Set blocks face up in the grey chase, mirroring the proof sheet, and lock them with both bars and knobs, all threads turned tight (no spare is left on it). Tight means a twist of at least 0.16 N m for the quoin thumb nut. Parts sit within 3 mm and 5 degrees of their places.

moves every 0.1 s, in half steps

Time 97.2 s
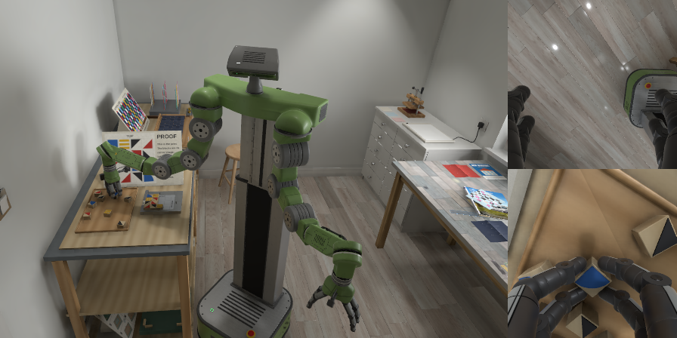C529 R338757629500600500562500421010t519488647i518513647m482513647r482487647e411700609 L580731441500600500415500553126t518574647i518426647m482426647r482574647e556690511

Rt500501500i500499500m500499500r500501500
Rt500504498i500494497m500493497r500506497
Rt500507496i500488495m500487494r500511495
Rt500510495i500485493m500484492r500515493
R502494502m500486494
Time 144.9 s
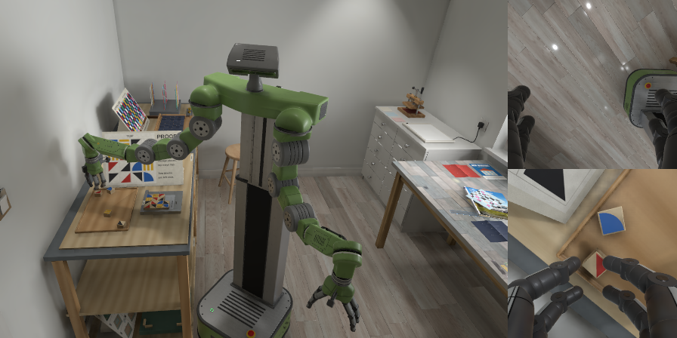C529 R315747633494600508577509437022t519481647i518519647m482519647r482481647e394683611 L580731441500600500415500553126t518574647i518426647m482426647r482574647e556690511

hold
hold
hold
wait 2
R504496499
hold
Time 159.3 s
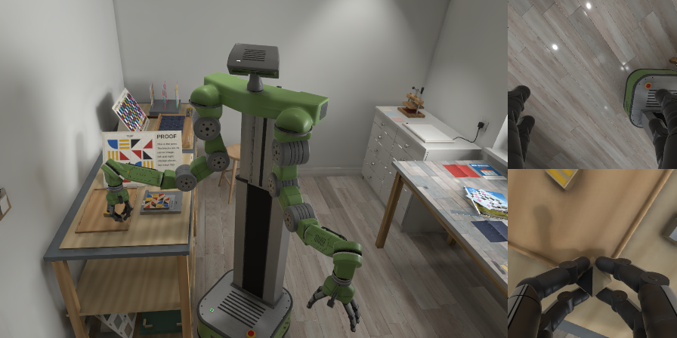C529 R365748574501600500580499560005t519491646i518511646m482510646r482489646e438702590 L580731441500600500415500553126t518574647i518426647m482426647r482574647e556690511

R517494530501514490500
R517498536501516492500
R520500538499520492500
R521498543497522494500
R521498547497524496500
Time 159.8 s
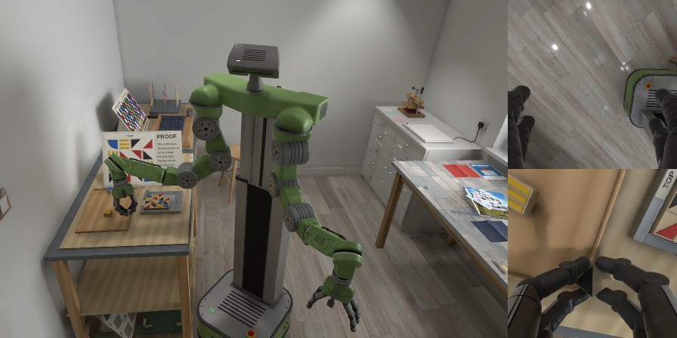C529 R371747583508600498589494546005t519491646i518511646m482510646r482489646e440701593 L580731441500600500415500553126t518574647i518426647m482426647r482574647e556690511

R523496549500526498500
R526496551500528500500
R523496545500526500500
R520498538500520500500
R521498535502518502500
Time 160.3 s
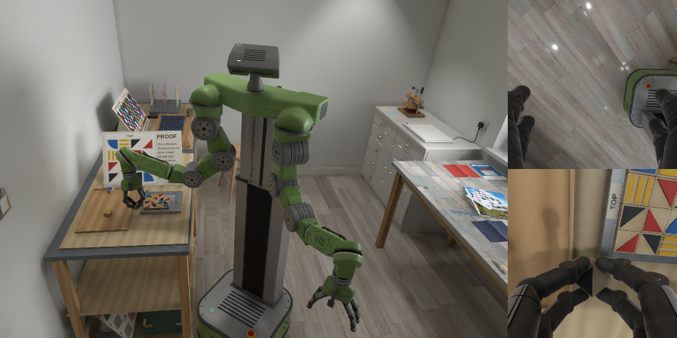C529 R376746595507600495597494524005t519491646i518511646m482510646r482489646e447702595 L580731441500600500415500553126t518574647i518426647m482426647r482574647e556690511

R523500535502520502500
R527500534503522504500
R534500539505526503500
R546502552507534503500
R556504564507542505500
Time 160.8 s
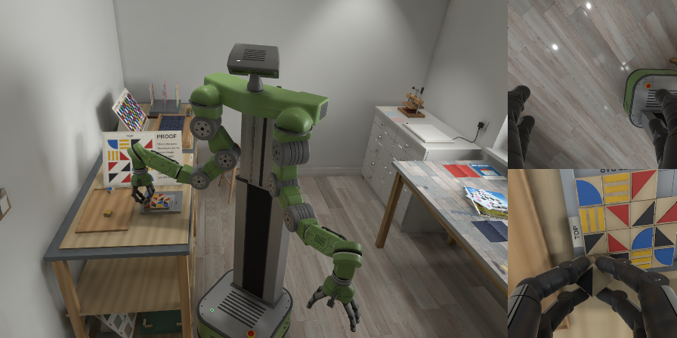C529 R385746606502600497600498499005t519491646i518511646m482510646r482489646e457704596 L580731441500600500415500553126t518574647i518426647m482426647r482574647e556690511

R568504577509550505500e560506485 Le500502500
R575504586509556505500e558504479
R571504581507554503500e539504478
R559504570502548502500
R540502553502534500500
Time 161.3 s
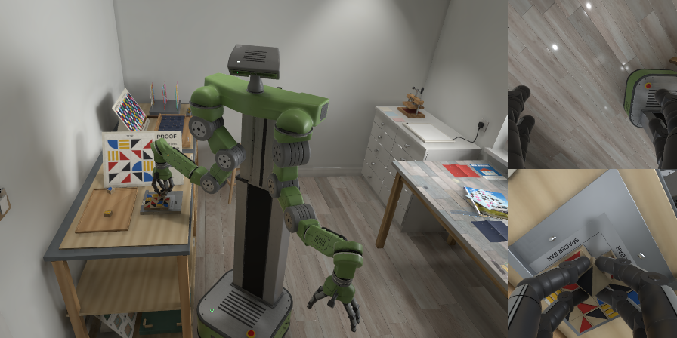C529 R403747627497600502588503453005t519491646i518511646m482510646r482489646e469706590 L580731441500600500415500553126t518574647i518426647m482426647r482574647e556691511

R526502539499522496500
R523500535497518494500
R523498533497518496500
R515498522498512498500
hold
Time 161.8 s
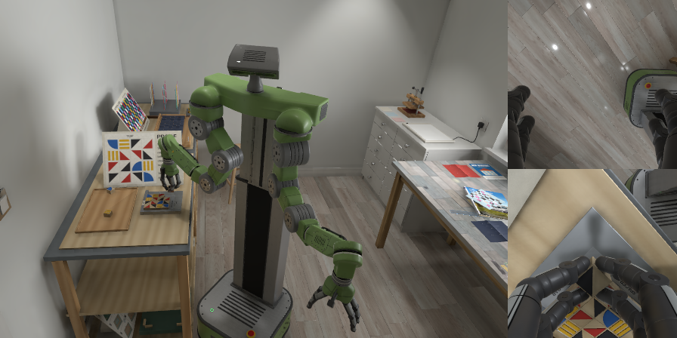C529 R409747635500600500579500438005t519491646i518511646m482510646r482489646e468705590 L580731441500600500415500553126t518574647i518426647m482426647r482574647e556691510

hold
hold
R498520500
R498540502t499509496i501487494m501487494r501513495
R500544502
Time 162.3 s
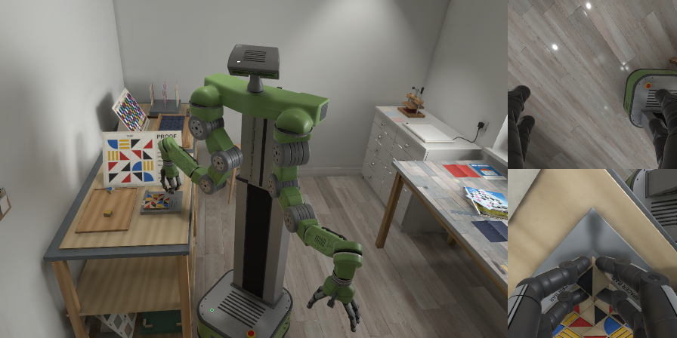C529 R409751635500600500579500438005t519491646i518511646m482510646r482489646e468707590 L580731441500600500415500553126t518574647i518426647m482426647r482574647e556691510

R500538502t499507497i501490496m501490496r501510496
R500522500t500502499i500497499m500497499r500503499
Rt500499500i500501500m500501500r500499500
Rt500499500i500501500m500501500
R500502502t500498500i500502500m500501500r500498500
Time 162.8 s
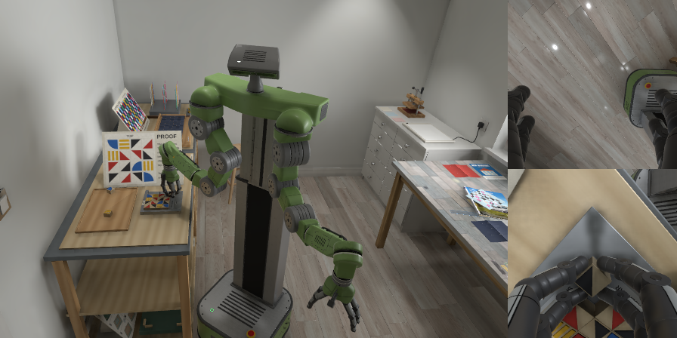C529 R409756635500600500579500438009t519488646i518513646m482513646r482487646e469709589 L580731441500600500415500553126t518574647i518426647m482426647r482574647e556691511

Rt500498500i500502500m500502500r500498500
Rt500497500i500503500m500503500r500497500
Rt500497500m500503500
Ri500501500r500499500
Rt500498500i500501500
R500496502m500501500r500499500
R500482502t499499500
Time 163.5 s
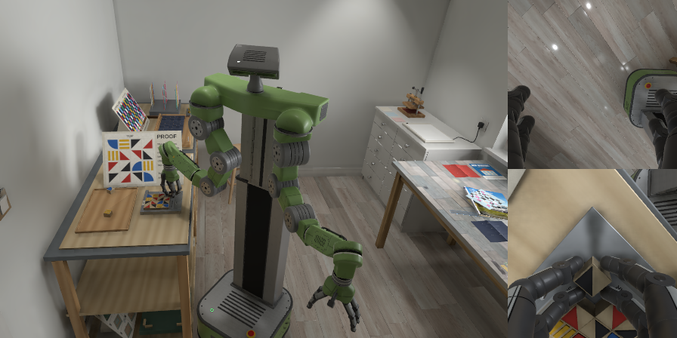C529 R409756635500600500579500438017t519484646i518516646m482516646r482484646e468709589 L580731441500600500415500553126t518574647i518426647m482426647r482574647e556691511

R503468504504500497500m500501500
R510470515514500488500
R520484525525500478500
R521496531529500476500i500501500
R518504528527500478500
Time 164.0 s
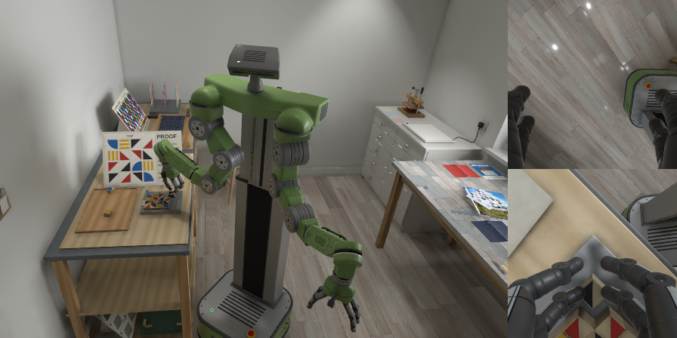C529 R414751641515597518579500438017t518484646i518517646m482517646r482484646e468706590 L580731441500600500415500553126t518574647i518426647m482426647r482574647e556691511

R510516515516500487500
R500526500505500495500
R488520486
R480508475
R478502471
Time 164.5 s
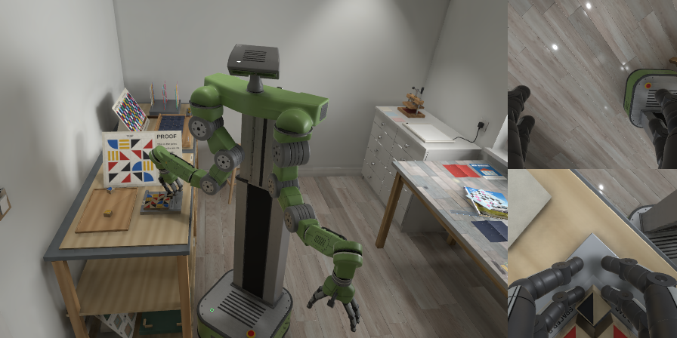C529 R412755638519595523579500438018t518484646i518517646m482517646r482483646e469707591 L580731441500600500415500553126t518574647i518426647m482426647r482574647e556691510

R480500473
R488500486
R495500497
hold
hold
R503488506
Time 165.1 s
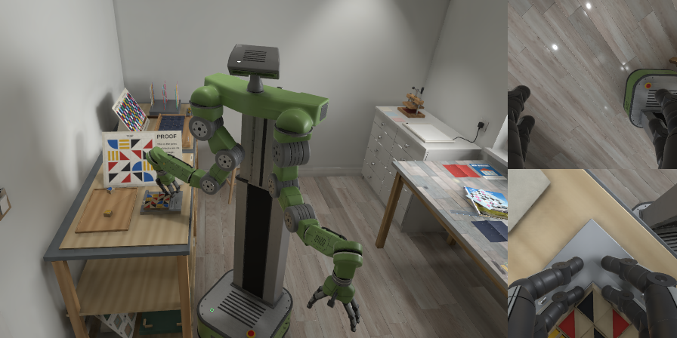C529 R410755635519596523579500438018t518484646i518517646m482518647r482483646e468707592 L580731441500600500415500553126t518574647i518426647m482426647r482574647e556691511

R505476509t500496500i500503500m500503500r500497500
R492464503503504504500t500490500i500509500m500509500r500491500
R472456490505508507500t500486500i500514500m500514500r500486500
R444450476506514511500t500484500i500517500m500517500r500483500
R420448465508516515500t500483500i500518500m500518500r500482500
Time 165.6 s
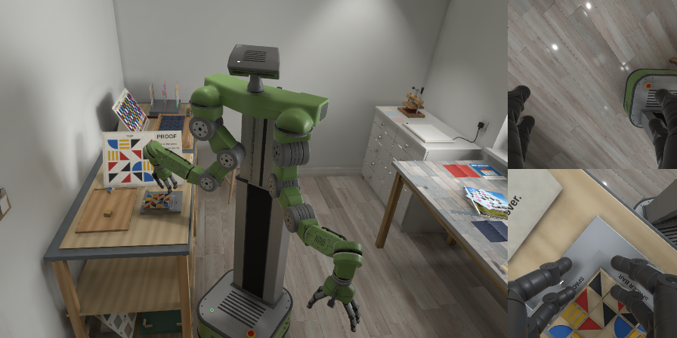C529 R404744633515596525574506433046t518469646i518530646m482530647r482470646e465704594 L580731441500600500415500553126t518574647i518426647m482426647r482574647e556691511

R407446459508506515500t500483500i500518500m500518500r500482500
R400446456506494513500t500483500i500518500m500518500r500481500
R398444454506482511500t500483500i500518500m500518500r500481500
R400444454505470507500t500483500i500518500m500518500r500482500
R400444456501460504500t500485501i500518500m500518500r500482500
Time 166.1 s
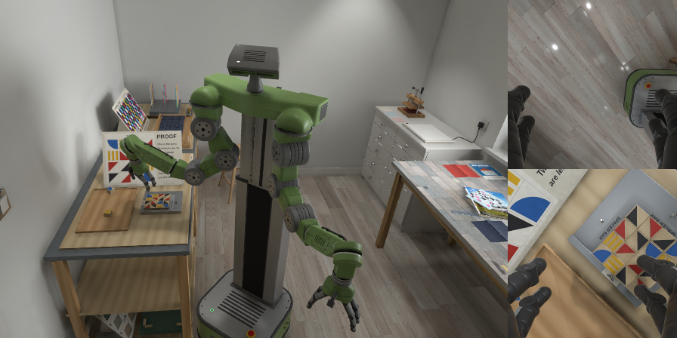C529 R377729621502595533579519441102t518441647i518558647m482559647r482441647e447698596 L580731441500600500415500553126t518574647i518426647m482426647r482574647e556691510

R399444458496456501500t500486500i500516499m500515499r500485499
R399442460492456499500i500510500r500491500
R406442463486460498500t500495500i500504500
R419446470482468499500t500498500
R434452475480474501500
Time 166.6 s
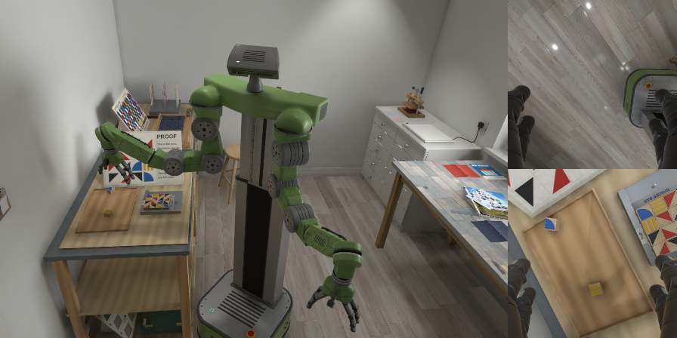C529 R350714609494597523595513472127t518426647i518574647m482574646r482426647e425685595 L580731441500600500415500553126t518574647i518426647m482426647r482574647e556691510

R446458480478482501500
R455460482478486501500
R463462483480490503500
R469464484482494503500
R474464486484496500500
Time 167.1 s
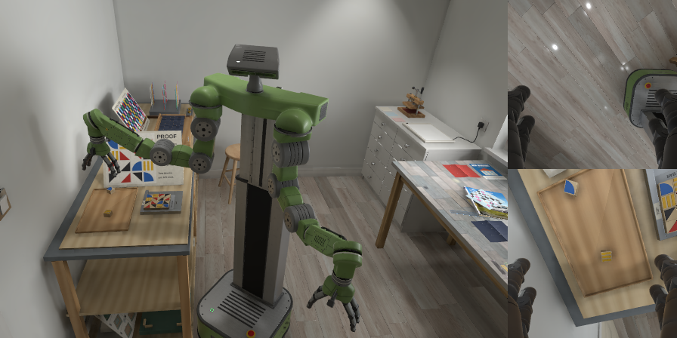C529 R338704602492600504598509481127t518426647i518574647m482574646r482426647e412675597 L580731441500600500415500553126t518574647i518426647m482426647r482574647e556691511

R478464485484496500500
R480464485486496500500
R484464486488494500500
R488466488488494500500
R488466488490492498500
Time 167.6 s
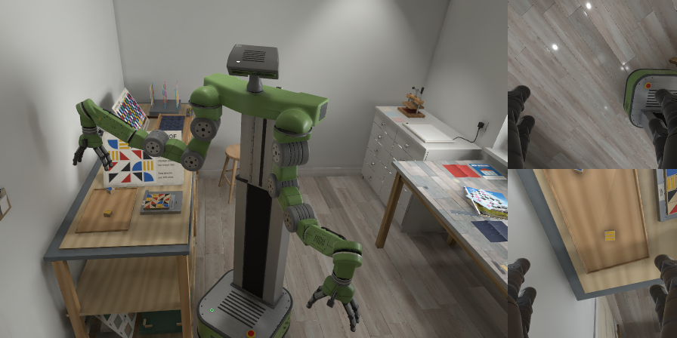C529 R332695598494599491599505485127t518426647i518574647m482574646r482426647e406665599 L580731441500600500415500553126t518574647i518426647m482426647r482574647e556691511

R488462488490490498500
R490462487490488498500
R497476492494492499500
R500490498e504476499 Le500502500
hold
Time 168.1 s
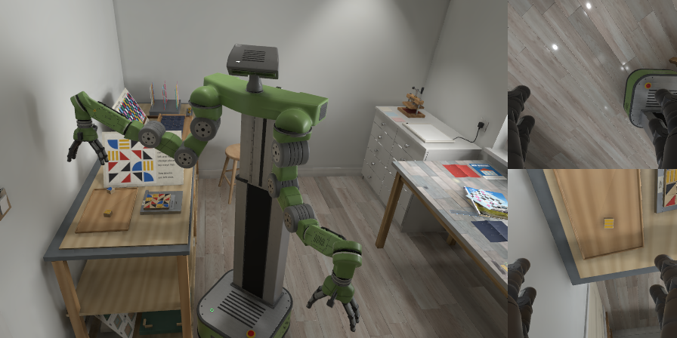C529 R330688595497599484600502492127t518426647i518574647m482574646r482426647e403654599 L580731441500600500415500553126t518574647i518426647m482426647r482574647e556691511

hold
hold
hold
hold
R504498501
hold
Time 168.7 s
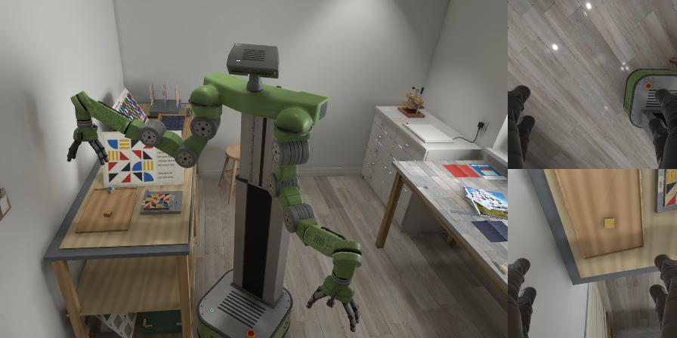C529 R330688595497599484600502492127t518426647i518574647m482574646r482426647e404654599 L580731441500600500415500553126t518574647i518426647m482426647r482574647e556691511

hold
hold
hold
B497498500
B491494500
B485490500
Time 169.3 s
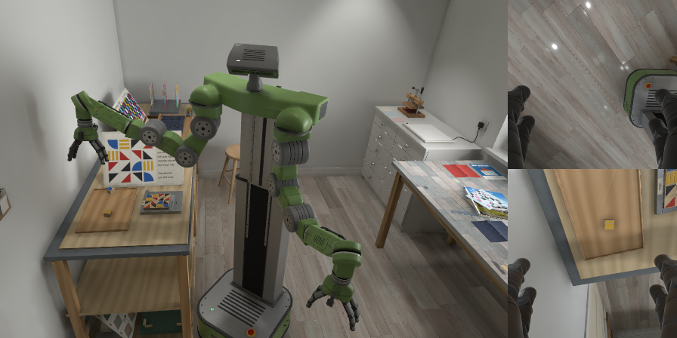C529 R330688596497599485600502492127t518426647i518574647m482574646r482426647e404654601 L580731443500600500415500553126t518574647i518426647m482426647r482574647e556691513

R501500510498500500500 B479486499
R501500510 B474482499
B468479499
B463475499
B459472499
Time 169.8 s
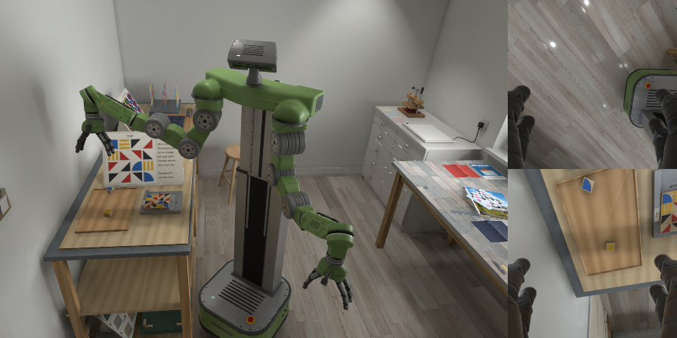C529 R330688618497599484600502492127t518426647i518574647m482574646r482426647e404654620 L579731464500600500415500553126t518574647i518426647m482426647r482574647e555691531

B455470499
B450467499
B448465499
B445463499
B443462499
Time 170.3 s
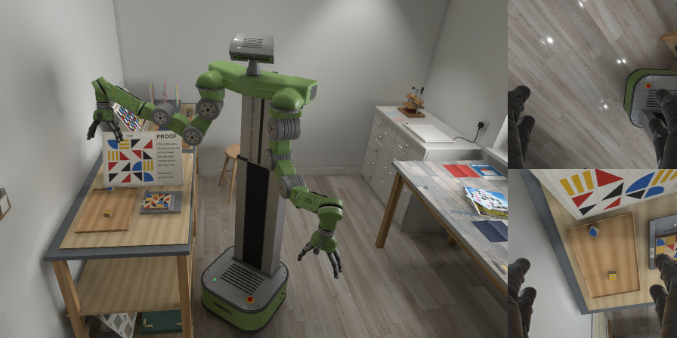C529 R329688653497599484600502491127t518426647i518574647m482574646r482426647e403654654 L577731498500600500416500554126t518574647i518426647m482426647r482574647e554691564

B441460499
B441460498
B441460498
B441461499
B443462499
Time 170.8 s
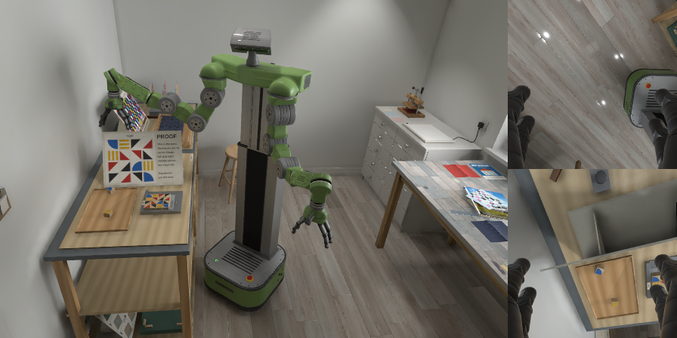C529 R328688693497599484600502491127t518426647i518574647m482574646r482426647e402654693 L576731537500600500416500554126t518574647i518426647m482426647r482574647e553691603

B444462498
B446464499
B449466499
B453469499
B457471499
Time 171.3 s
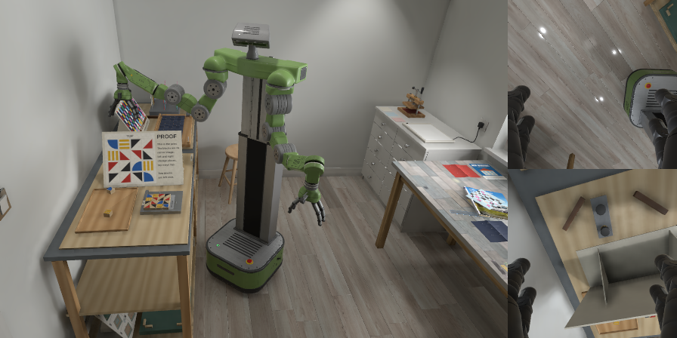C529 R328688728496599484600502491127t518426647i518574647m482574646r482426647e402654728 L575730570500600500416500555126t518574647i518426647m482426647r482574647e552691637

B462474499
B467477499
B472481499
B477485500
B483489500
